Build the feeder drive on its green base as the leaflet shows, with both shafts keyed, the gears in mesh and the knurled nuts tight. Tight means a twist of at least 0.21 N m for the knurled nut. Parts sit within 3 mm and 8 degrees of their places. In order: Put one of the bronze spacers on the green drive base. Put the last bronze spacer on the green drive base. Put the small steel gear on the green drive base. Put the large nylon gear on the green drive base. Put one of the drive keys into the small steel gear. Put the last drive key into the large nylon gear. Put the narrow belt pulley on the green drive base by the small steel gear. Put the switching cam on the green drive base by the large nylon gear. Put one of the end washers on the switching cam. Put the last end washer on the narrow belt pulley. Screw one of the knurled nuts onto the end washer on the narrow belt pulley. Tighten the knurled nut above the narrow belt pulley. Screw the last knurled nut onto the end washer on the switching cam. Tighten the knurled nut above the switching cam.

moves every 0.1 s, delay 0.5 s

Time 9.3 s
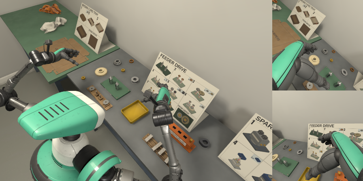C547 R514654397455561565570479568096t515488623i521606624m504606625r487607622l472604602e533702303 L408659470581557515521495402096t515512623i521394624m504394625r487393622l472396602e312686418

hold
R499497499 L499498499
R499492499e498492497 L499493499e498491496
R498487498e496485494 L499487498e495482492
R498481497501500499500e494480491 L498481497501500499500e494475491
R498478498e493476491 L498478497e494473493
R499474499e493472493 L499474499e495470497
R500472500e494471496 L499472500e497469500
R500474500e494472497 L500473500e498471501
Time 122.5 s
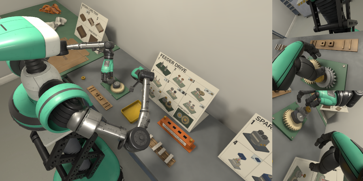C547 R502693455525591534435490575052t514513625i524580626m506580625r490540566l479539559e495667343 L446707475500600500517500599033t520473623i524425625m507425625r490460566l479461560e372666505

L505499485t491494499
L499499484t495491499
L494500485t499489500
L490500490t504490500
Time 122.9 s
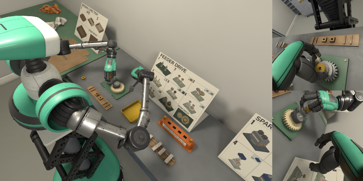C547 R502693456525591534435490575052t514513625i524580626m506580625r490540566l479539559e495667343 L451708478500600500516500599049t520489625i524425625m507425625r490460566l479461560e376664504

L487500495t507490500
L486500501t509493500
L487501506t509498501
L491501511t507502501
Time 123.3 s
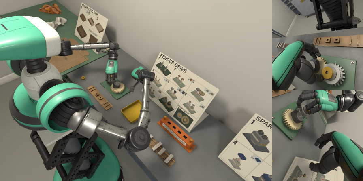C547 R502694456525591534435490575052t514513625i524580626m506580625r490540566l479539559e495667343 L453707472500600500517500599048t507489624i524425625m507425625r490460566l479461560e379665503

L495501513t506506501
L501500514t503507501
L507500513t501509501
L511500510t497510501
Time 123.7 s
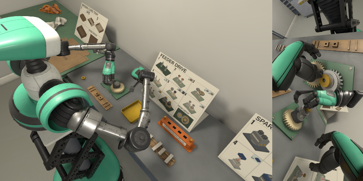C547 R502693455525591534435489575052t514513625i524580626m506580625r490540566l479539559e495667343 L448707471500600500517500599034t512475623i524425625m507425625r490460566l479461560e375666504

L513500506t494511501
L510500502t492508500
Lt491504500
Lt491499500
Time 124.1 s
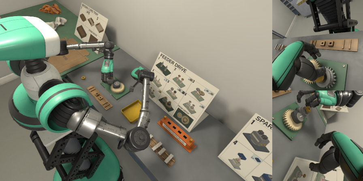C547 R502693455525591534435490575052t514513625i524580626m506580625r490540566l479539559e495667343 L446708476500600500517500599034t521475624i524425625m507425625r490460566l479461560e372665505

Lt493496500
L502499498t495494499
L506499495t498492499
L511499490t499491499
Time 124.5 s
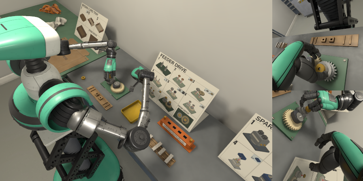C547 R502693456525591534435490575052t514513625i524580626m506580625r490540566l479539559e495667343 L450708478500600500516500599048t519488625i524425625m507425625r490460566l479461560e376665504

L510499486t499490499
L505499484500501500500t501488499
L498499484t503489500
L493500486t504492500
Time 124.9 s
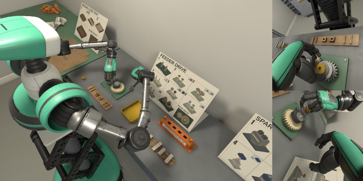C547 R502693456525591534435490575052t514513625i524580626m506580625r490540566l479539559e495667343 L450708478500600500516500599049t513489625i524425625m507425625r490460566l479461560e376665504

L490500492t503498500
L488500496t502503500
L488500501t501505500
L489500505e488496505
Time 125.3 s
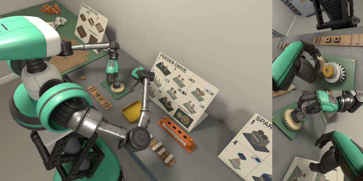C547 R503694456525591534435490575052t514513625i524580626m506580625r490540566l479539559e495667343 L454708473500600500517500599041t511481624i524425625m507425625r490460566l479461560e380666503

L492500510t501505501
L496500514
L501500516t502509501
L506501515t500512501
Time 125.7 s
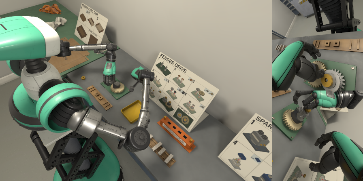C547 R502693456525591534435490575052t514513625i524580626m506580625r490540566l479539559e495667343 L449708469500600500517500599038t514478624i524425625m507425625r490460566l479461560e377667503

L512501512t497516502
L516501508t493518502
L517501502t489520502
L517501496t487516501
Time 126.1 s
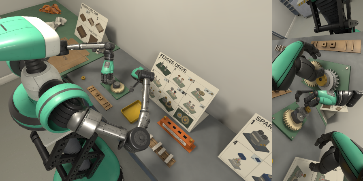C547 R502693455525591534435489575052t514513625i524580626m506580625r490540566l479539559e495667343 L446707473500600500517500598032t517473623i524425625m507425625r490460566l479461560e373665505

L513500489t487504500
L506499485t488496499
L499499485t492493499
L493500488t497491499
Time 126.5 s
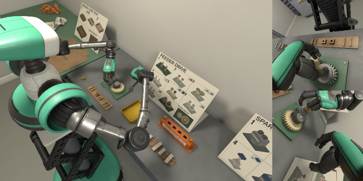C547 R502693456525591534435490575052t514513625i524580626m506580625r490540566l479539559e495667343 L449708477499600500516500599043t528483624i524425625m507425625r490460566l479461560e375665504

L489500493t505492500
L488500496t507494500
L488500501t509496501
L488501506t509498501
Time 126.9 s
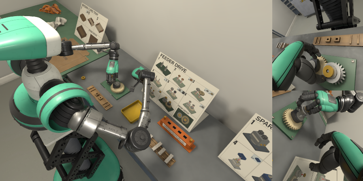C547 R503694455525591534435489575052t514513625i524580626m506580625r490540566l479539559e495667343 L454708472500600500517500599052t510492624i524425625m507425625r490460566l479461560e380665503

L490501512t508500501
L494501515t507503501
L501501516t504506501
L506501514t501509501
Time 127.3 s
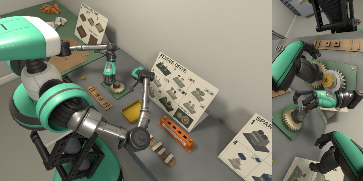C547 R502693455525591534435490575052t514513625i524580626m506580625r490540566l479539559e495667343 L450708469500600500518500598041t510481623i524425625m507425625r490460566l479461560e377666503

L511500511t497511501
L514500507t494512501
L512500503t492512501
hold
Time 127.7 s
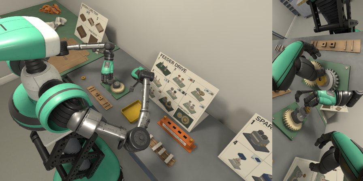C547 R502693455525591534435490575052t514513625i524580626m506580625r490540566l479539559e495667343 L446708473500600500517500598034t519474624i524425625m507425625r490460566l479461560e373666504

Lt489501500
Lt488496499
Lt487493499
Lt488491499
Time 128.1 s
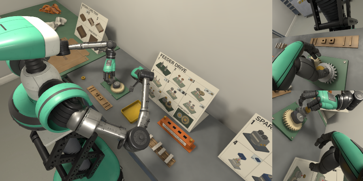C547 R502693456525591534435490575052t514513625i524580626m506580625r490540566l479539559e495667343 L449708477499600500517500599044t527485625i524425625m507425625r490460566l479461560e375665504

Lt490489499
Lt493487499
L504499496t496486499
L507499494t500486499
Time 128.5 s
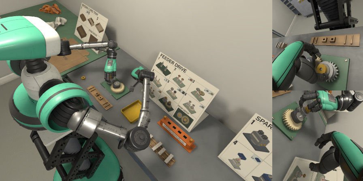C547 R502693456525591534435490575052t514513625i524580626m506580625r490540566l479539559e495667343 L450708477499600500517500599051t518492625i524425625m507425625r490460566l479461560e377665504

L508499490t502486499
L506499487t505488499
L501499486t507492499
L496500487t506497500
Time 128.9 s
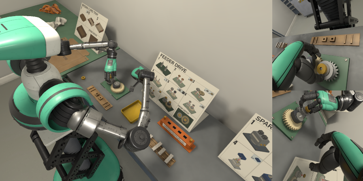C547 R502694456525591534435490575052t514513625i524580626m506580625r490540566l479539559e495667343 L451708477500600500517500599048t508488624i524425625m507425625r490460566l479461560e377665504

L492500491t504505501e493499503
L489500494t502508501
L488499499
L488500504
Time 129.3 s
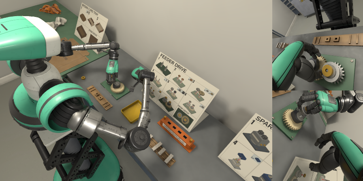C547 R502693455525591534435490575052t514513625i524580626m506580625r490540566l479539559e495667343 L454708473500600500517500599035t510475623i524425625m507425625r490460566l479461560e380666503

L490500509t501505501
L493500513t503506501
L498501515t502509501
L503501516t502512501
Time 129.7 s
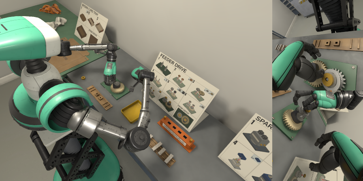C547 R502693456525591534435490575052t514513625i524580626m506580625r490540566l479539559e495667343 L450708469500600500517500598038t514478624i524425625m507425625r490460566l479461560e377666503

L508502515500500500500t502516502
L513501513t500521503
L512501510t497527504
L509501509t493533504
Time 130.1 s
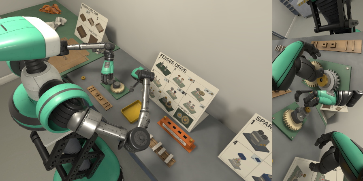C547 R502693455525591534435489575052t514513625i524580626m506580625r490540566l479539559e495667343 L446707472500600500518500598033t514473623i524425625m507425625r490460566l479461560e373666505

Lt489538503
Lt486542502
Lt484545501
L506502515t482547500
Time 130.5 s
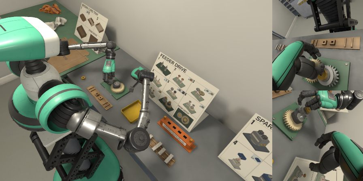C547 R502693455525591534435489575052t514513625i524580626m506580625r490540566l479539559e495667343 L449707475500600499518501598023t524463621i524425625m507425625r490460566l479461560e375665504

L508502525t480547499
L510502528501496499500t479547499
L510502523501490499500t478549499
L510503515501482499500t476546499
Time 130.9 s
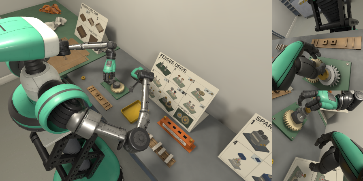C547 R502693455525591534435489575052t514513625i524580626m506580625r490540566l479539559e495667343 L449707474499600499518501598025t525465621i524425625m507425625r490460566l479461560e376665504

L505504504499472500500t494501499
L500499499500463499500t506481503
L497497497500457499500t508479503e459497505
L497498498500453499500t507484500
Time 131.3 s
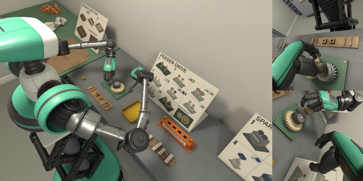C547 R501693455525590535435489575052t514513625i524580626m506580625r490540566l479539559e495667343 L449706479500600500513500599038t525478625i524425625m507425625r490460566l479461560e376665504

L499500500499452500500t504492500
L501500500499452500500
L501500500499452499500
L500500499499454499500t500499500
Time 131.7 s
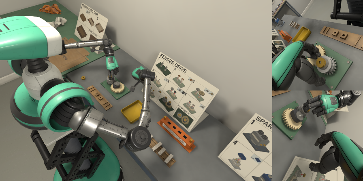C547 R503694456524591534435489575052t514513625i524580626m506580625r490540566l479539559e495667343 L452708482500600500468500595053t510493624i524425625m507425625r490460566l479461560e367666506

L499499498500458499500
L499499499500466499500
L500499500500476499500
L501500500500486500500
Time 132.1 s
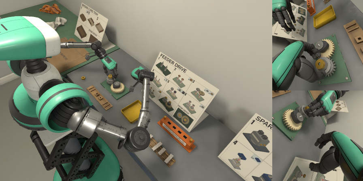C547 R502694456525591534435490575052t514513625i524580626m506580625r490540566l479539559e495667343 L452708482499600500414499552042t515482624i524425625m507425625r490460566l479461560e351663507

hold
L500499500501498500500
hold
L500500500500500500500
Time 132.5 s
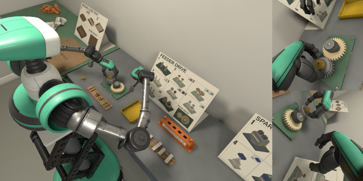C547 R502693455525591534435490575052t514513625i524580626m506580625r490540566l479539559e495667343 L451708482500600500400500498042t515482624i524425625m507425625r490460566l479461560e345663505

Lt500494500i500505500m500505500
L499501501t500489500i500511500m500511500
L499502501t500488500i500511500m500512500
Lt500498500i500502500m500501500
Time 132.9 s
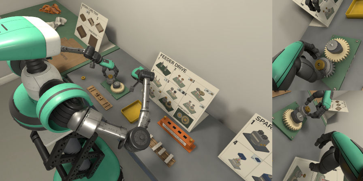C547 R502693456525591534435490575052t514513625i524580626m506580625r490540566l479539559e495667343 L452708482500600500401501489042t515482624i524425625m507425625r490460566l479461560e346665505

L500500500t501492497i499500499m499500498r500500499l500500499
Lt502478492i498506497m499507496r500500497l500500497
Lt503468486i498513495m499513494l501500497
Lt503470488r500500497l501499497
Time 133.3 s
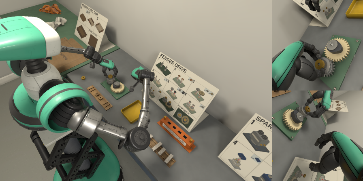C547 R502693456525591534435490575052t514513625i524580626m506580625r490540566l479539559e495667343 L451708482500600500401500489027t515475625i524433625m507433625r490460566l479461560e346665505

L501499500500500500500t503469488i498514496m500514495r500500497l501499497
Li498514496r500500497
L502499500500508500500r500500497l500500498
L501499500500522500500r500500497l500500498
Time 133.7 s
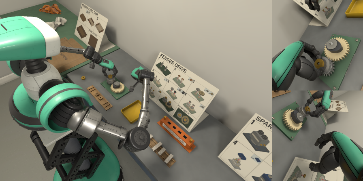C547 R502693456525591534435490575052t514513625i524580626m506580625r490540566l479539559e495667343 L451708482500600500401500489022t515472623i523435624m506435624r490460564l479461558e346665505

L501499499500532500500
L501499499500535500500t500468487m499512495r499499498l500499498
L500499498500536500500
L500499497500536499500
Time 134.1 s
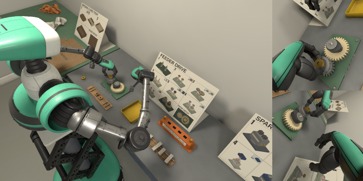C547 R502693456525591534435490575052t514513625i524580626m506580625r490540566l479539559e495667343 L451708482500600500400500490021t515472624i523436624m506435624r491460560l479460554e345664505

L500499497500529499500t493469487i499516495r500499499l500499499
L500499498500515499500
Lt491470487i499513495m501511495r500498499
hold
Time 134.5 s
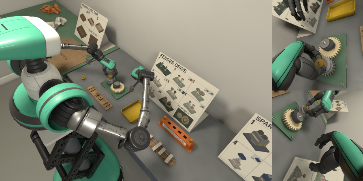C547 R502693456525591534435490575052t514513625i524580626m506580625r490540566l479539559e495667343 L451708482499600500406499535020t522471624i523435625m505437624r490459557l479459552e346662506

hold
L501499499501516501500t489470487i498511496
L501499499501533501500
L501499499500540500500
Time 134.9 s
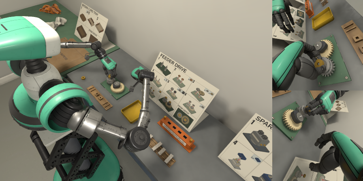C547 R502693456525591534435490575052t514513625i524580626m506580625r490540566l479539559e495667343 L451708482501600500422501563018t523470624i524437624m504437624r490458556l478458551e351663507

L501500499500540500500t487470487
L503499501501540499500i499507498m501513495
L504499502501538500500e536496498
L506499501501524500500t497471487i498510497m500516494
hold
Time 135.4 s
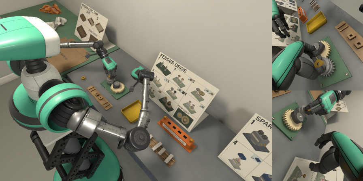C547 R502693456525591534435490575052t514513625i524580626m506580625r490540566l479539559e495667343 L451708481500600500438500578018t523470624i524438624m505436624r490457556l478458551e356664507

hold
Lt491487495m499514495
Lt493494498i499506498m499511496
L505498505t492502501i500500501m499504498r500501502l500501501
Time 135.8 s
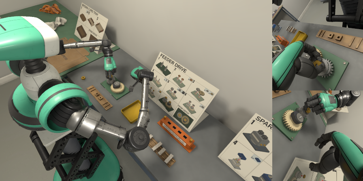C547 R501693456525591534435490575052t514513625i524580626m506580625r490540566l479539559e495667343 L449709481500600499490501600009t523464622i523444622m507436624r490457556l478458551e369664506

Lt491520506i501488502m500493500r500501503l501502505
Lt489532507i502481502m500485501r500502508
Lt489535508i501483502m500484502r500501505l501501507
L504499506t483539506m500490501
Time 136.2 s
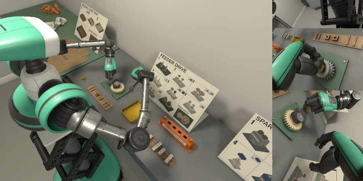C547 R502693455525591534435490575052t514513625i524580626m506580625r490540566l479539559e495667343 L450708480499600499499501600000t528449617i523446622m507441624r490457556l478458551e372664506

Lt480539504m500497500r500500502l500501502
L505504508t478540503l500500501
L503504506500499500500t483522499r500500502
L500500502500494500500t500494500r500500502
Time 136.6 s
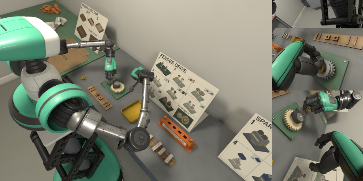C547 R502693455525591534435490575052t514513625i524580626m506580625r490540566l479539559e495667343 L450708480499600499499501600003t529452618i524434625m507434624r490459560l479460555e372664506

L498498500500487500500t506484501
L498498499500476500500t507485501
L499500500500467500500
L500500500500464500500t502497500
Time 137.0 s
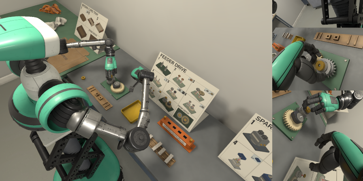C547 R502693455525591534435490575052t514513625i524580626m506580625r490540566l479539559e495667343 L451708481500600500498500600053t512493624i524425626m507425625r490460564l479461559e372664506

L500500500500465500500
L500500499500472500500
L499499499499481499500
L499499500500490499500
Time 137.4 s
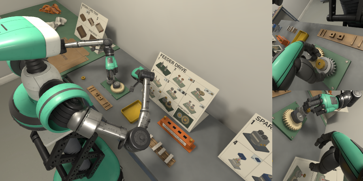C547 R502693455525591534435490575052t514513625i524580626m506580625r490540566l479539559e495667343 L451708482500600500478500598045t513485624i524425626m507425625r490460566l479461560e367664506

L500500500500497500500
hold
L500500500
Lt500498500i500504499m500503500
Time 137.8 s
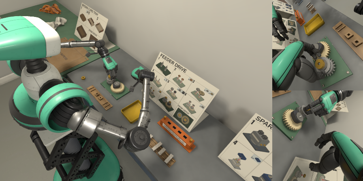C547 R502693456525591534435490575052t514513625i524580626m506580625r490540566l479539559e495667343 L451708482499600500435499576041t515482624i524425626m507425625r490460566l479461560e355663507

L500501501t500492500i500510499m500508500
L502503502t500489500i500513500m500512500
Lt500489500m500511500
Lt500495500i500499500m500505500
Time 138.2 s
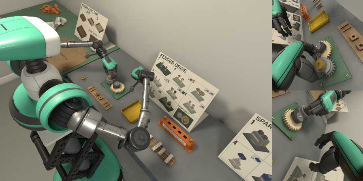C547 R502693456525591534435490575052t514513625i524580626m506580625r490540566l479539559e495667343 L451708482500600500429500570041t515482624i524425626m507425625r490460566l479461560e353663507

Lt500495499i499505499m500502499
Lt502481494i498512496m499507496r500500498l500500498
L500501500t503469488i497518494m499514493r500500497
Lt503469488r500500497l501500497
